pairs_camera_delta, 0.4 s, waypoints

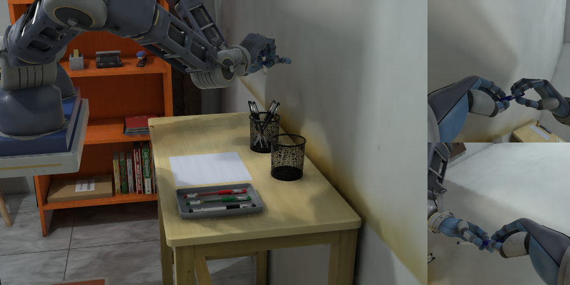R 112 -201 1232, 45 25 86, 37 -93 8, 0, tips 16 39 102, 19 51 106, 3 51 105, -11 58 102. L 120 -197 1274, -2 38 -92, -91 37 17, 3, tips 15 -34 103, 18 -51 103, 3 -48 101, -11 -98 99. Camera 557, -1 -93 -36

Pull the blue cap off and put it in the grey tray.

R: position x=+0 y=+0 z=+0 grip=+1 thumb thumb_x=+0 thumb_y=+24 thumb_z=-15 index index_x=-2 index_y=-6 index_z=-1 middle middle_x=+0 middle_y=-8 middle_z=-3 ring ring_x=+0 ring_y=+0 ring_z=+0 | L: position x=+0 y=+0 z=+0 grip=-3 thumb thumb_x=+0 thumb_y=-13 thumb_z=-6 index index_x=-1 index_y=+7 index_z=-3 middle middle_x=+1 middle_y=+4 middle_z=-2 ring ring_x=+0 ring_y=+0 ring_z=+0
